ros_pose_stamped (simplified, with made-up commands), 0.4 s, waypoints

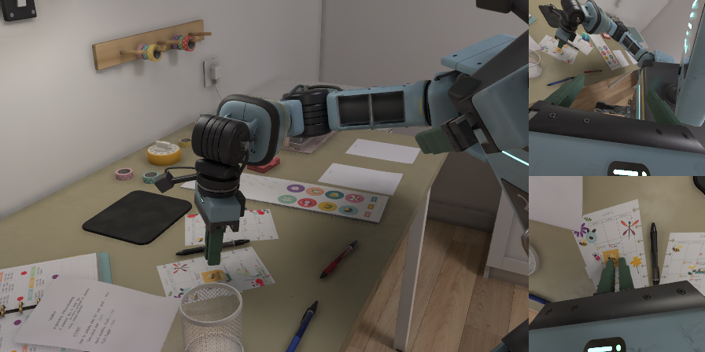R 585 -258 36, 11 1 -99, 5 -100 -1, 8. L 388 92 380, -18 -87 -45, -91 -2 41, 110. Camera 718 470 527, -27 -87 -42, -95 30 0
right_pose: {position: {x: 0.5850, y: -0.2580, z: 0.0361}, orientation: {x: -0.998, y: -0.023, z: -0.057, w: 0.005}}
right_gripper: {position: 0.0084}
left_pose: {position: {x: 0.3878, y: 0.0916, z: 0.3800}, orientation: {x: 0.678, y: -0.517, z: 0.225, w: 0.472}}
left_gripper: {position: 0.1100}

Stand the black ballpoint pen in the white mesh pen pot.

right_pose: {position: {x: 0.5653, y: -0.3314, z: 0.0402}, orientation: {x: -0.965, y: -0.013, z: -0.261, w: 0.004}}
right_gripper: {position: 0.0344}
left_pose: {position: {x: 0.3877, y: 0.0917, z: 0.3799}, orientation: {x: 0.678, y: -0.517, z: 0.225, w: 0.472}}
